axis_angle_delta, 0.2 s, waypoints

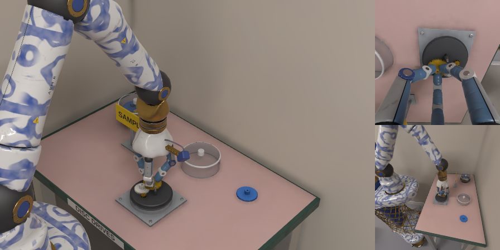R 451 -1 54, -1 1 -100, -84 55 1, 7, tips 0 -11 146, 10 6 146, -10 6 146. Base. Camera -305 -636 939, 65 47 -59, 60 -80 3

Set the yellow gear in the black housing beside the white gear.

position: 0.0 0.0 0.0; gripper: 0.9; thumb: 0.0 -0.2 0.0; index: 0.2 0.0 0.0; middle: -0.1 0.1 0.0
base: 0.0 0.0 0.0
